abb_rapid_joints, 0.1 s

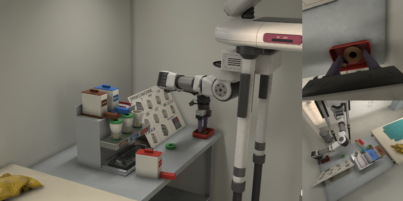R joints 12 87 110 94 95 71 74, 519 -439 40, 0 0 -100, -2 -100 0, 64. Torso joints 658. Base. Camera -329 1718 878, 46 -84 -28, -88 -48 0
MoveAbsJ [11.7,86.8,109.7,93.9,94.7,70.6,73.9], vmax, fine, tool0;
g_MoveTo 63.9;
Set_torso [658.1];
Set_base [0.0,0.0,0.0];

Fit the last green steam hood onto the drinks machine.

MoveAbsJ [9.2,88.8,108.6,97.2,93.4,71.7,73.7], vmax, fine, tool0;
Set_base [-0.1,0.0,0.0];
